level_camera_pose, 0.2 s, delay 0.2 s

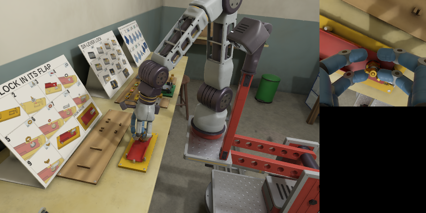R -43 500 647, -17 98 -5, -26 1 96, 13, tips 18 -14 131, 18 14 131, -18 15 131, -18 -15 130. Base. Camera 539, 4 49 87, 100 -8 0
R489625412483598495474501596013t500500500i500500500m500500500r500500500 B500500500

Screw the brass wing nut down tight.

R489624415483598504531501595013m500499500r500501500
